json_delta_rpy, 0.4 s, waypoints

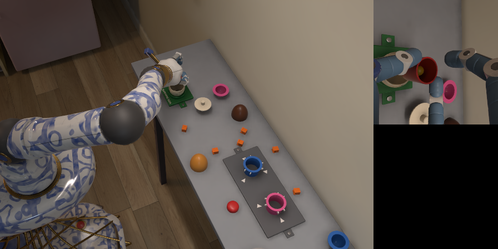R 547 306 130, 43 66 -61, 90 -26 36, 31, tips 0 -26 146, 17 10 145, -21 13 146. Base. Camera 348 -670 1181, 14 57 -81, 97 -23 0

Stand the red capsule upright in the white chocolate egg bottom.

{"arm": {"position": {"x": -1.7, "y": -1.6, "z": -4.3}, "rotation": {"roll": 0.4, "pitch": 0.1, "yaw": 0.8}, "grip": 0.12, "thumb": {"thumb_x": 0.0, "thumb_y": 3.7, "thumb_z": -1.2}, "index": {"index_x": -0.1, "index_y": -0.3, "index_z": -0.8}, "middle": {"middle_x": 2.0, "middle_y": -6.0, "middle_z": -1.0}}}
